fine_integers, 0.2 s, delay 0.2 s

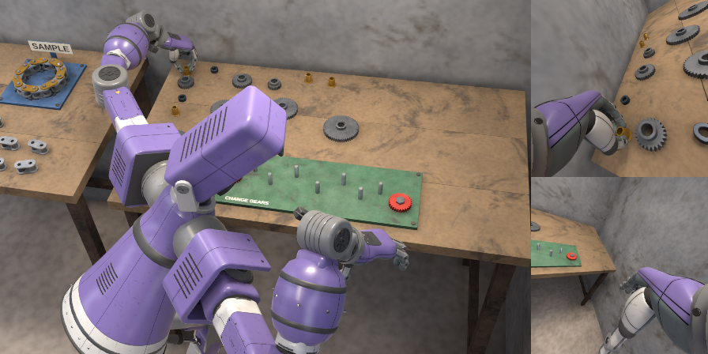R 320 -364 307, 0 0 -100, 100 0 0, 96, tips 15 -12 123, 21 106 124, 4 106 125, -13 107 122. L 365 722 25, 0 0 -100, -100 2 0, 12, tips 15 -34 123, 24 -61 125, 6 -61 124, -10 -40 64. Base. Camera -134 -956 1390, 27 61 -74, 88 -47 -6
32003,-36415,30668,-22209,-22219,-3,9600,1493,-1203,12307,2112,10564,12424,394,10632,12533,-1255,10668,12163,36478,72233,2495,21929,-22477,-9,1157,1545,-3449,12308,2377,-6149,12464,601,-6063,12410,-998,-4011,6401,0,0,0

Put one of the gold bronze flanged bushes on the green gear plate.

32007,-36425,30664,-22207,-22219,0,9600,1492,-1200,12307,2113,10562,12425,393,10631,12533,-1256,10666,12164,36519,72201,4345,21929,-22480,-14,0,1677,-4734,11873,2178,-5297,12225,600,-5443,12158,-997,-4014,5919,-2,-4,0
